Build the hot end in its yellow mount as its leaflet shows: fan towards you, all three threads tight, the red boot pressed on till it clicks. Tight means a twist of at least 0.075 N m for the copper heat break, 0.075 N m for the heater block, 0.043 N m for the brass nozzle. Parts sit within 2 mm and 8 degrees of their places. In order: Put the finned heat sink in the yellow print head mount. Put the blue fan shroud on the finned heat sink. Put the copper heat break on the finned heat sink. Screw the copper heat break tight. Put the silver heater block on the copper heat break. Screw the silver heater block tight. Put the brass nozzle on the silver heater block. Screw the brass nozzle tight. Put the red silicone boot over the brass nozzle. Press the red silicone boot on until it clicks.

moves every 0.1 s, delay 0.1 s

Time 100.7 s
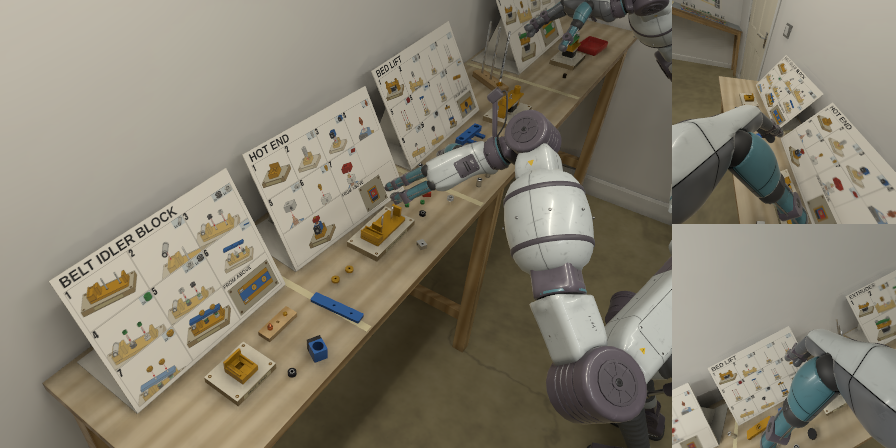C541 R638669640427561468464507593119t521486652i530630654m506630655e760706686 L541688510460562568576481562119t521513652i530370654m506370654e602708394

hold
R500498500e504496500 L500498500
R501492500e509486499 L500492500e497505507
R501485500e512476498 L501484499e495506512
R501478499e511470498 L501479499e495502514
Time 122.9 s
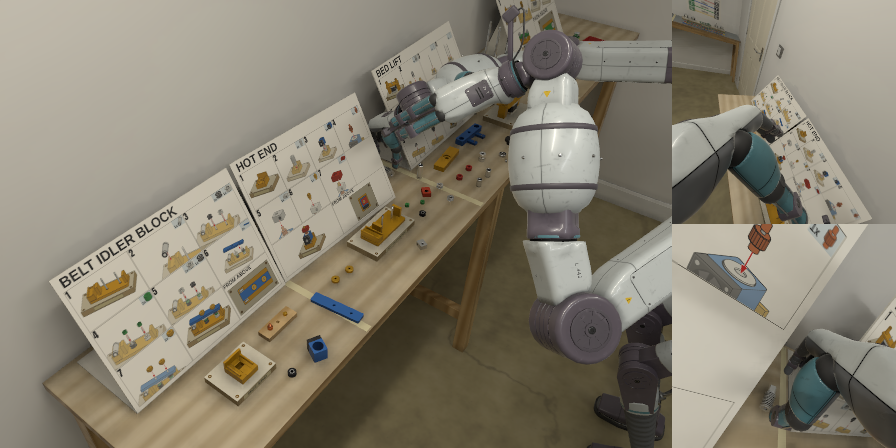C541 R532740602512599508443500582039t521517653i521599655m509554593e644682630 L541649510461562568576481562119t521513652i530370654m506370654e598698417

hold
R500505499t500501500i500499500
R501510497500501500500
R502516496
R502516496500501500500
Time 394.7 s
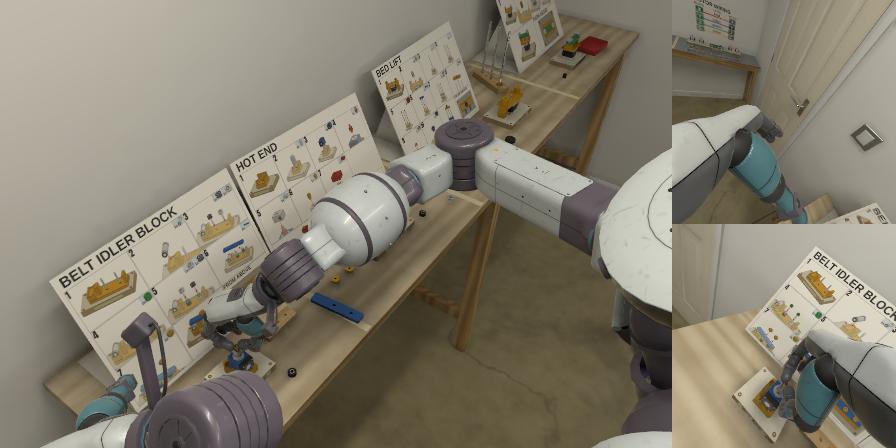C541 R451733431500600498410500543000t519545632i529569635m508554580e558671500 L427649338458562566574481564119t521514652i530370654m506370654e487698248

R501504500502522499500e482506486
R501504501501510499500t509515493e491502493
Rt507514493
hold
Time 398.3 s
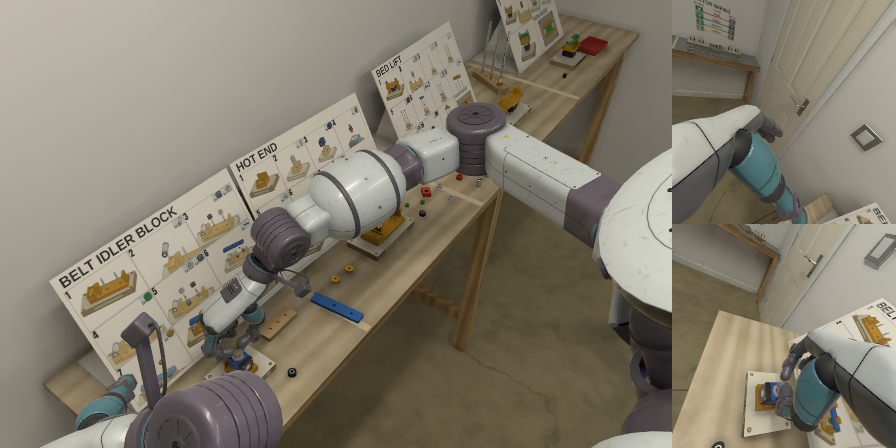C541 R450733431500600499406500465000t523545632i530572636m509553587e567664507 L427649338458562566574481564119t521514652i530370654m506370654e487698248

R501503501501535500500t504515493m500500496
R501503501501535500500e489506493
R501503501501536500500m500500496
R501503500501536500500
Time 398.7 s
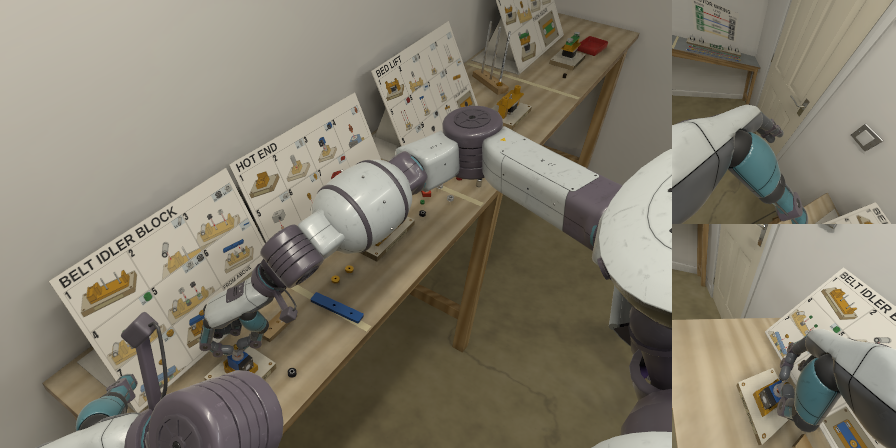C541 R451733431500600499401500513000t521546632i533571635m509553583e564666505 L427649338458562566574481564119t521514652i530370654m506370654e487698248

R501503500501536499500t507514493m500501497e476505484
R501503501501536499500t506513494
R501503501502534499500t505513494i498488493m500502498
R501503501502523500500
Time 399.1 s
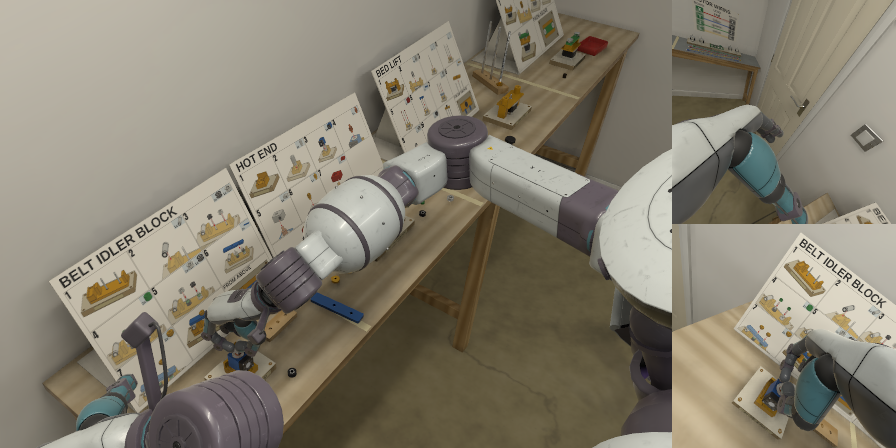C541 R451733431500600499418501557000t523550631i534565633m509555580e555669499 L427649338458562566574481564119t521514652i530370654m506370654e487698248

R500502501502511500500t503513495i496490495
Ri495494497
Rt504512495i497491495
Ri502488493
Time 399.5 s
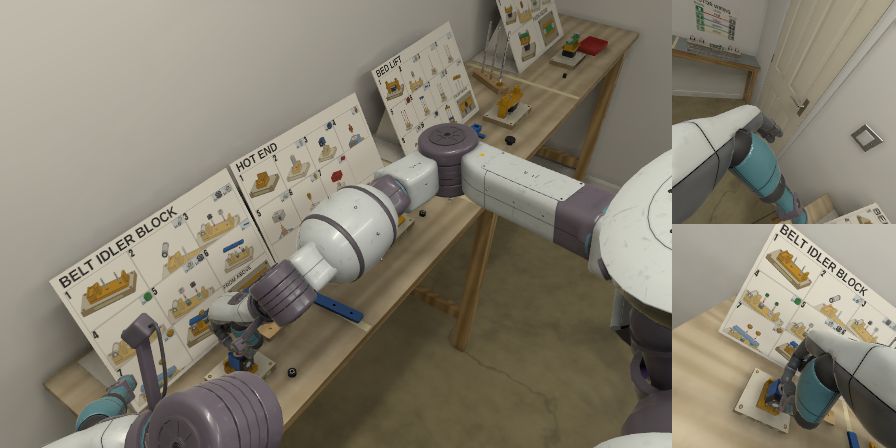C541 R451733431500600500424500565000t521551631i529564633m509556579e553670497 L427649338458562566574481564119t521514652i530370654m506370654e487698248

R500503503t506513494
hold
Ri502488493
Rt506511495i502490494m500500501
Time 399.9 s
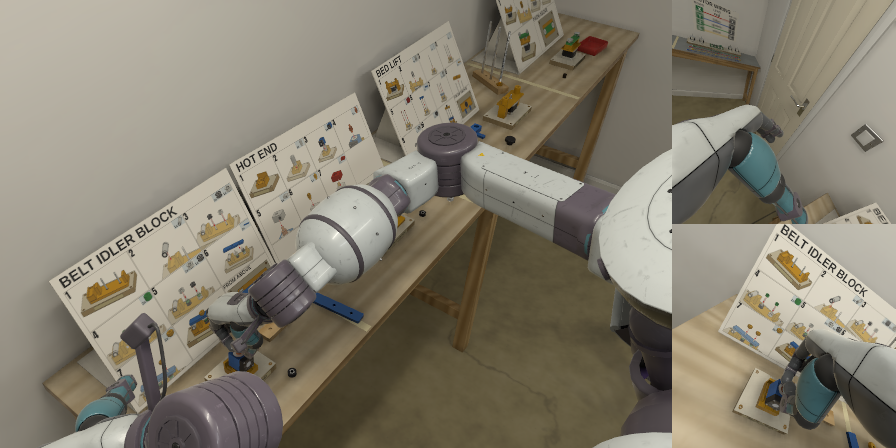C541 R451733431500600500424500565000t520551631i528564634m509556579e552670497 L427649338458562567574481564119t521514652i530370654m506370654e487698248

Rt505502499i500500498m500499506
Rt503491502i499511501m500499511
Rt502488502i497514502m500501509
Rt502488504i497514503m500500507
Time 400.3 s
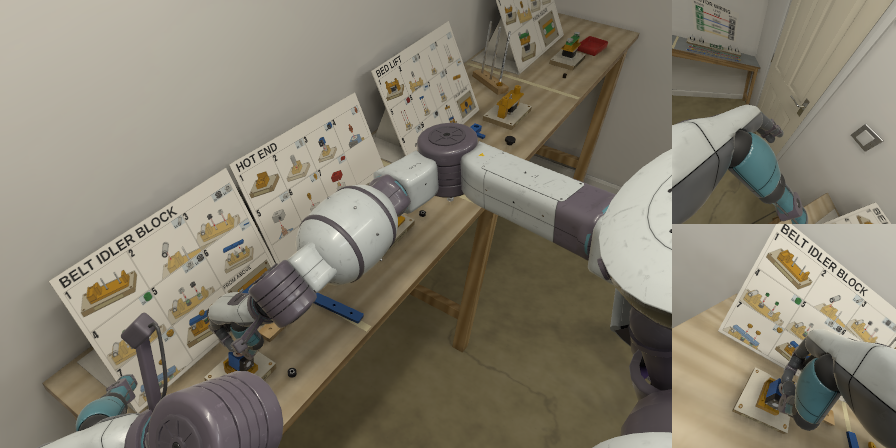C541 R451733431500600500424500565000t523546631i528570633m509555589e552670497 L427649338458562567574481564119t521514652i530370654m506370654e487698248

Rt501490503i497511502m500500504
Rt501496501i498509502
Rt501500500i498508503m500500501
R500501501t500499500i498509504
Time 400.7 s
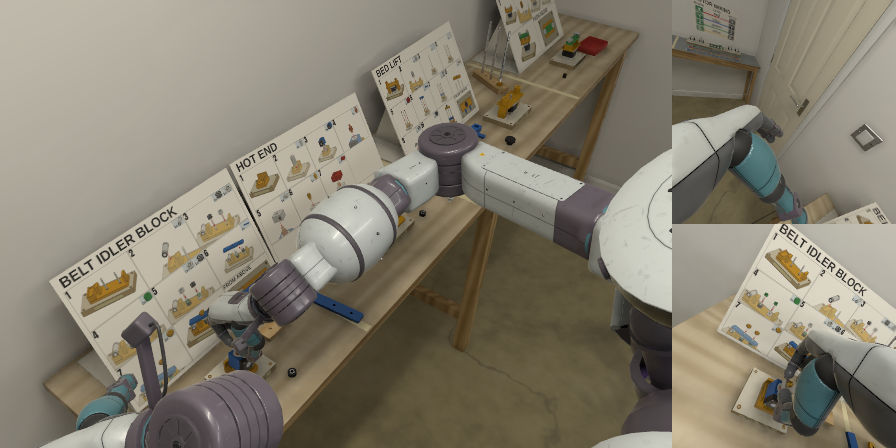C541 R452733431500600500424500565008t524538633i526578633m509555592e553670497 L427649338458562566574481564119t521514652i530370654m506370654e487698248

R499499501t500496500i498511503
R499499502i498511503e499495500
Ri500500499
Ri501495499
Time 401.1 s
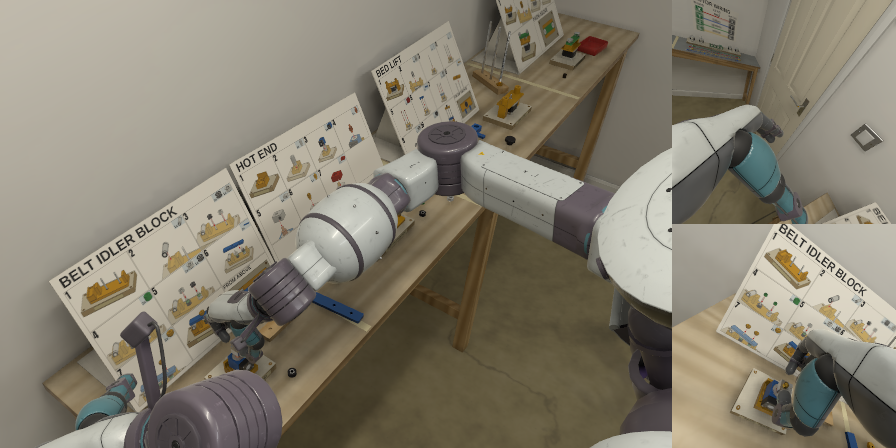C541 R451733432500600500424500565017t524534633i525588636m509555593e553669497 L427649339458562566574481564119t521514652i530370654m506370654e487698249

hold
hold
Ri500499500
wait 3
R500494500t500496500i499504500
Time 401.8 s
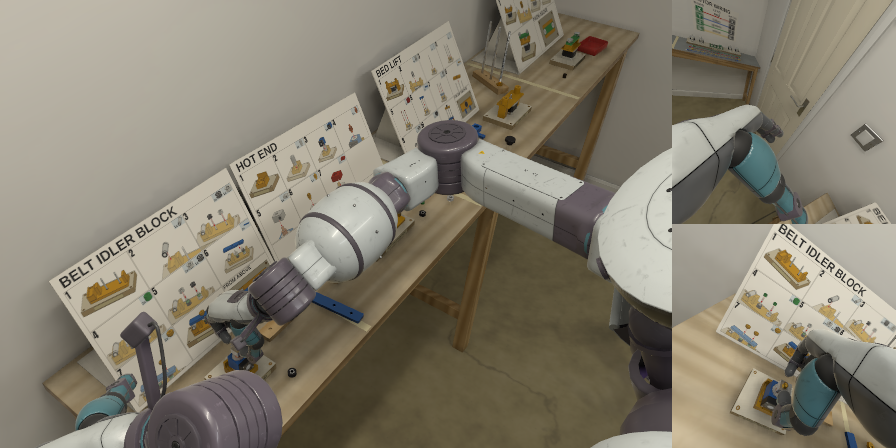C541 R451733432500600500424500565015t524534633i526583636m509555593e552669497 L427649339458562566574481564119t521514652i530370654m506370654e487698248

R501487501500499500500t500492501i499507500
R504481506500496499500t500491500i499508499
R510479513500492499500
R518482526501488499500i500503500e533486524
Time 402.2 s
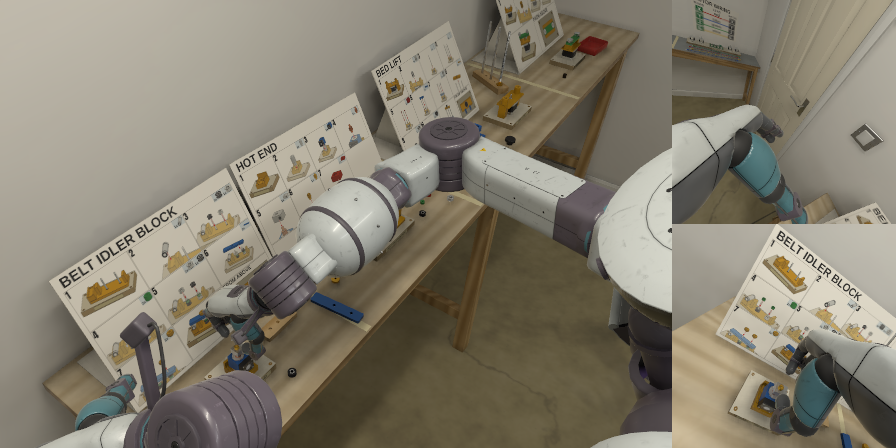C541 R452728433501600501422500562027t524526634i525591635m509555593e556666500 L427649338458562567574481564119t521514652i530370654m506370654e487698248

R527489536502485499500e546487530
R531495543502483498500t500499500e556490533
R533498545501482498500e561493531
R532499545501482498500e563494528
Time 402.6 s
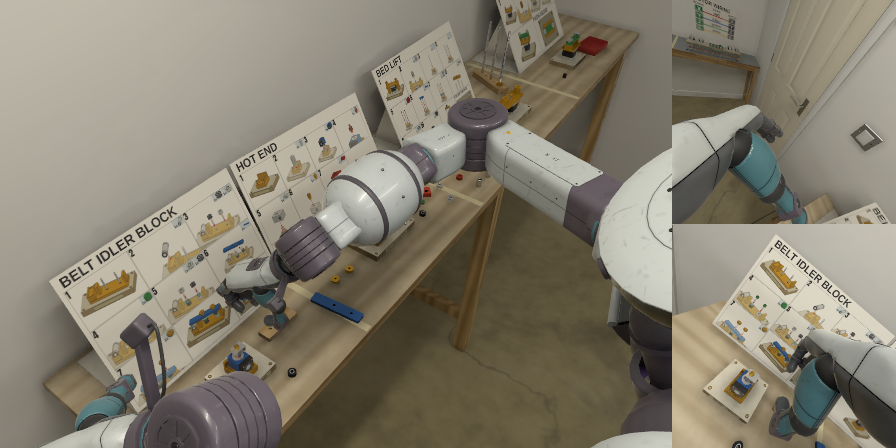C541 R463723447502600504410500544029t524524633i525592635m509555593e576661512 L427649339458562567574481564119t521514652i530370654m506370654e487698248

R532500544502482499500e560495522
R531502543502481499500e561496519
R531503543502481499500e559496515
R531502543502481499500e558494512
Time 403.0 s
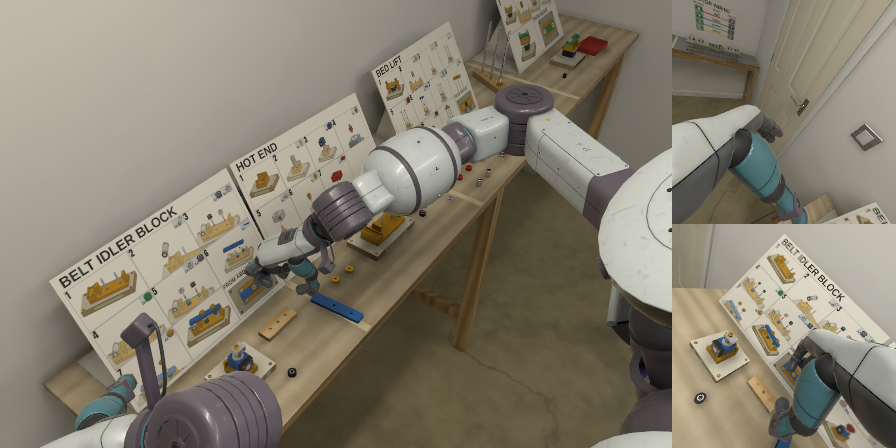C541 R475723465502600508402500519030t524524633i525593635m509555593e600659520 L427649338458562567574481564119t521514652i530370654m506370654e487698248

R532503542502481500500e558495509
R531503542502481500500e555496506
R531504542502481500500e551497503
R530504542502480500500e547497501
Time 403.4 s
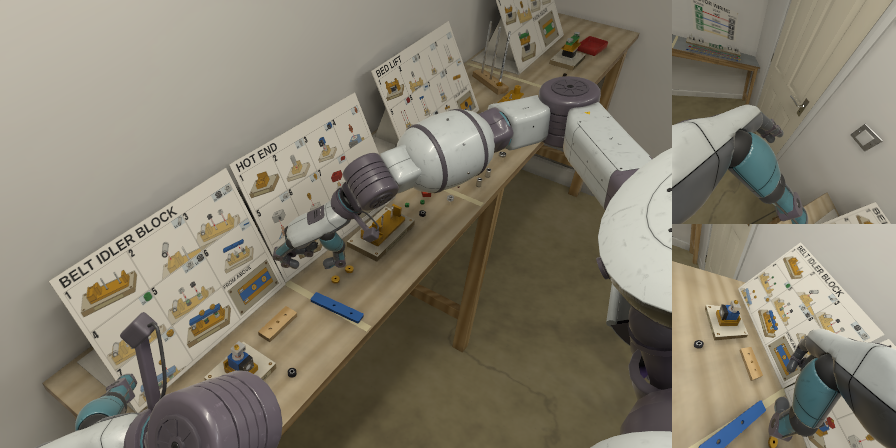C541 R488725482499599512400500492030t524524633i525593635m509555593e622658522 L427649339458562567574481564119t521514652i530370654m506370654e487698248

R530504541502480500500e543498499
R531505541502480500500e541498498
R530504542502480501500
R531505542502480501500
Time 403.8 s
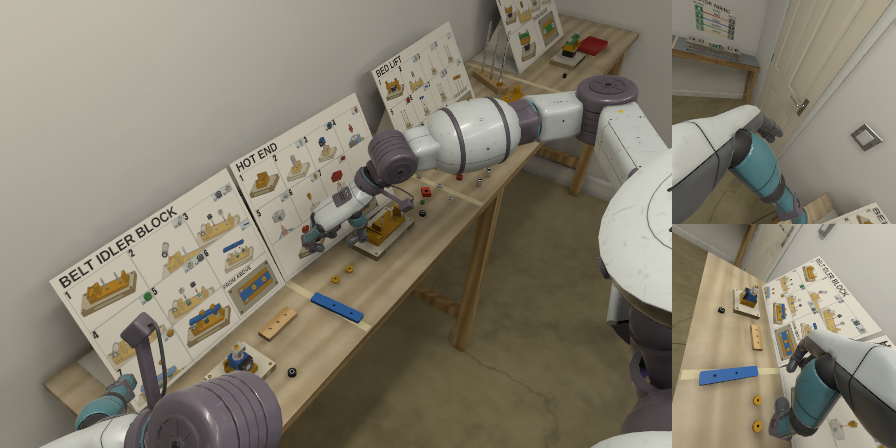C541 R500726499494599515406500465030t524524633i525593635m509555593e639657522 L427649339458562567574481564119t521514652i530370654m506370654e487698248

R530505542502480501500
R531505542502480501500
R531506542502480501500
R531506542502480501500
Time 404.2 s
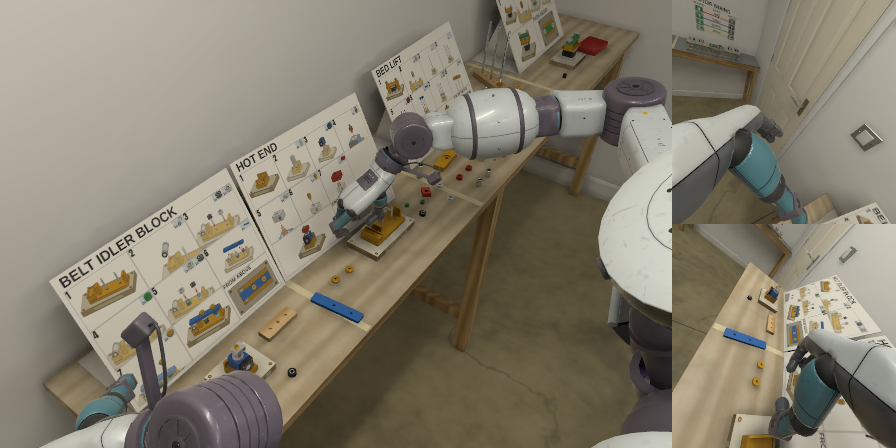C541 R512728516487598516420499440030t524524633i525593635m509555593e650657520 L427649339458562567574481564119t521514652i530370654m506370654e487698248

R531506542502480501500
R530505542502480501500
R531507542502480501500
R531507543502481501500
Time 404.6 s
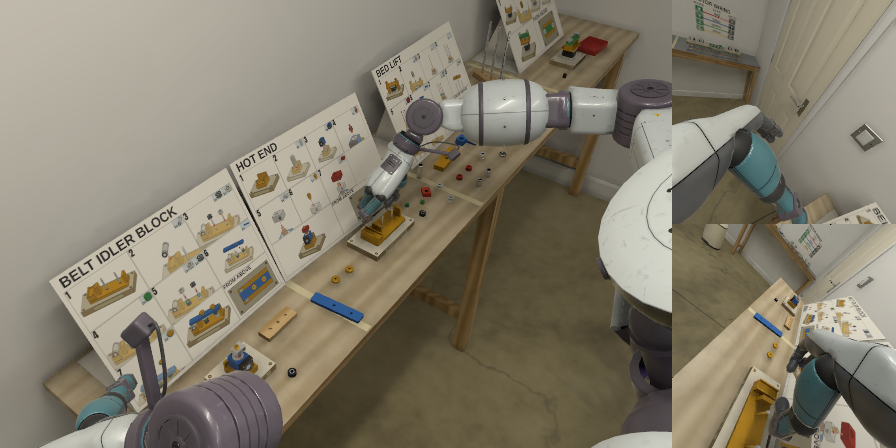C541 R525730532480597515439499420030t524524633i525593635m509555593e654658519 L427649339458562567574481564119t521514652i530370654m506370654e487698248

R531508543502481501500e497499501
R531507544501481501500e492499502
R531508544501481501500
R532509544501481501500
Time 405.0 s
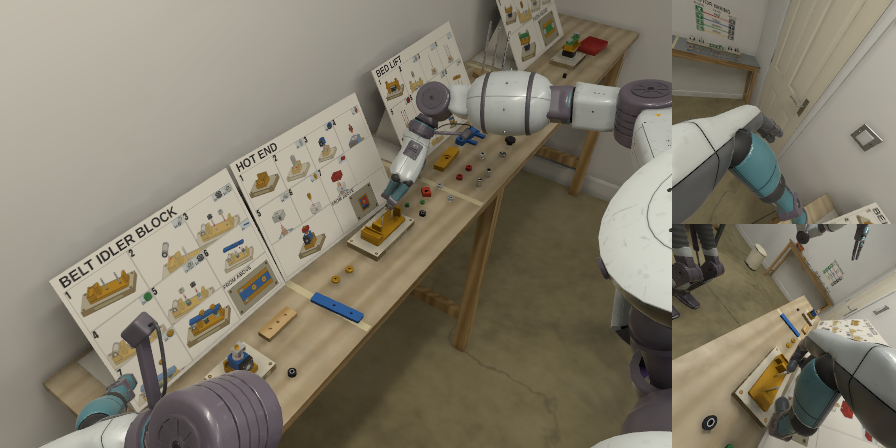C541 R537732550473596510463499407030t524524633i525593635m509555593e652658519 L427649338458562566574481564119t521514652i530370654m506370654e487698248

R532510545501482501500
R531511544501483501500
R530512542501484501500
R525513535501486500500
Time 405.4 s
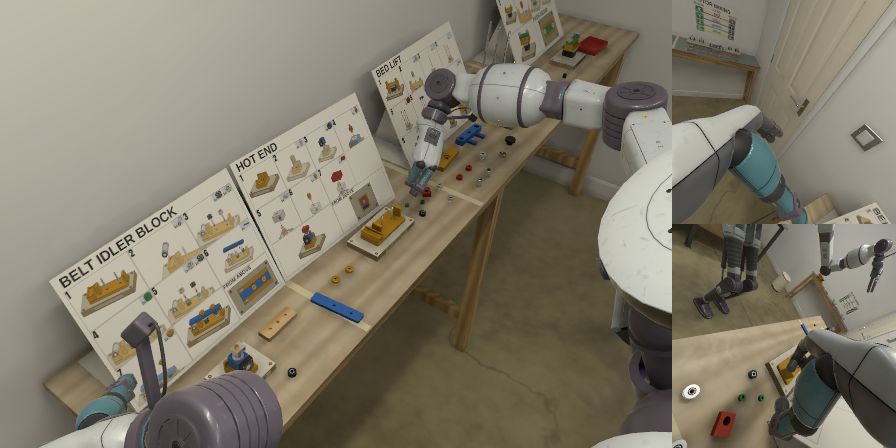C541 R550736567467594503486499401030t524524633i525593635m509555593e645661521 L427649339458562566574481564119t521514652i530370654m506370654e487698249

R519514527501488499500e475505502
R510512516501491499500e480503501
R505508508501495499500
R502506502
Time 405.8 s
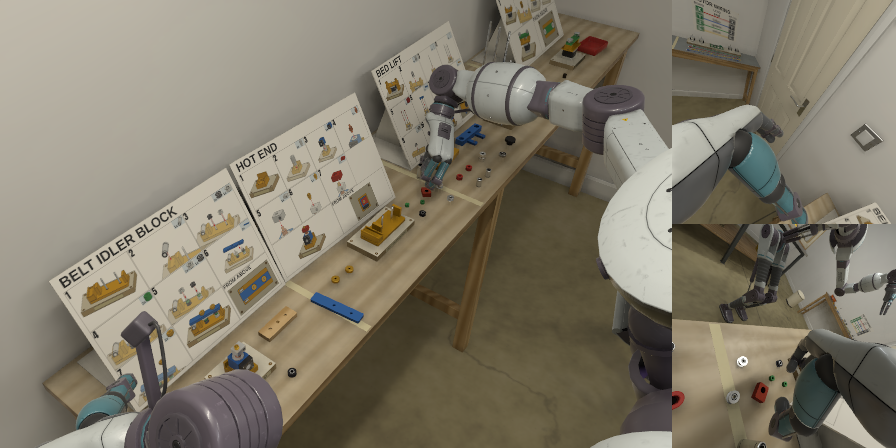C541 R556740577465594499502499400030t524524633i525593635m509555593e637663522 L427649339458562566574481564119t521514652i530370654m506370654e487698248

hold
hold
hold
hold
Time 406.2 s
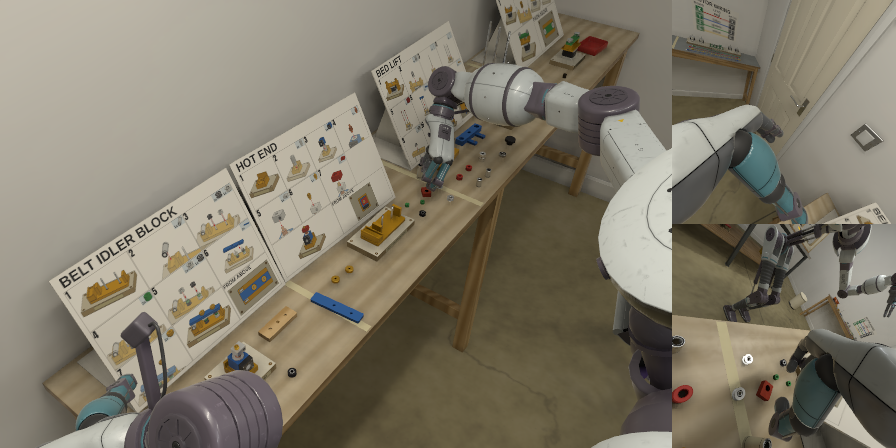C541 R557741577466594499502500400030t524524633i525593635m509555593e637663522 L427649339458562566574481564119t521514652i530370654m506370654e487698248

R500507501500499500500t500503500i500497500
R501514502500498500500t500505500i500495500
R502521502i500495500
R502522502500499500500i500499500
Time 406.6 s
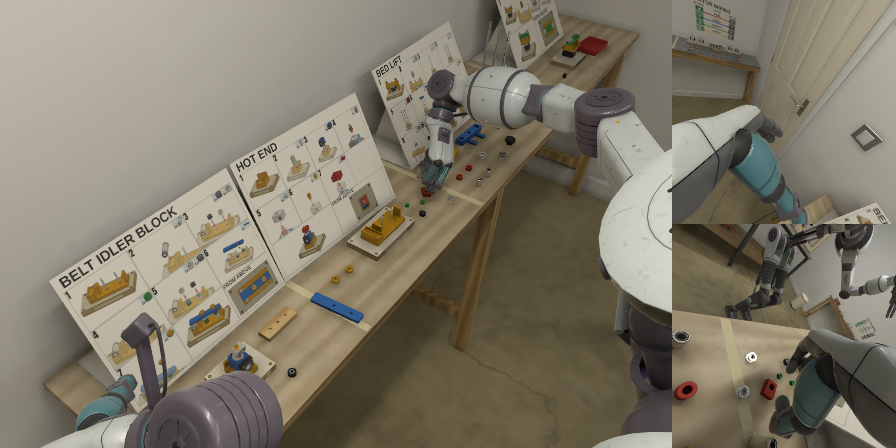C541 R557746577466594498504500400023t524528633i525588635m509555593e634665522 L427649338458562566574481564119t521514652i530370654m506370654e487698248

R502522502500499500500i500498499m500500499
R500518501t500499500i500498500m500500501
R500511500t501500500i500499500m500500501
R500505500t500502500i500498500m500500499
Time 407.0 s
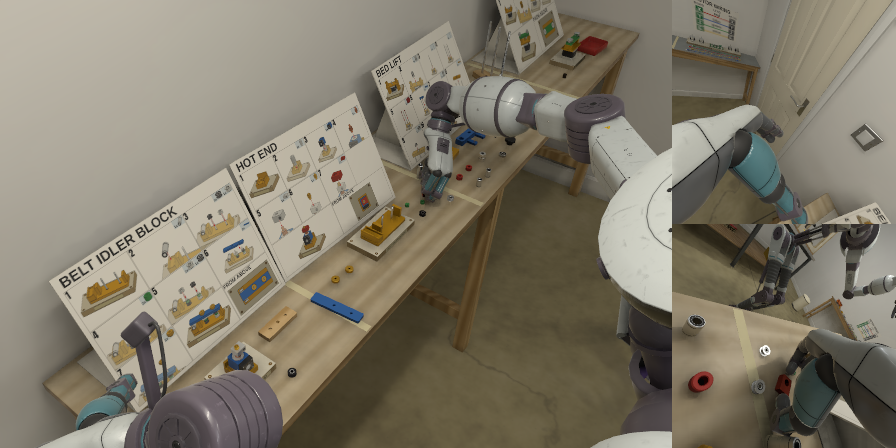C541 R557753578466594498505499400022t524528633i525586635m509555593e631668521 L427649339458562566574481564119t521514652i530370654m506370654e487698248

Rt500501500i500499500m500499500
Rt500504500i501496500
Rt500505500i501496501m500500501
Ri501496501
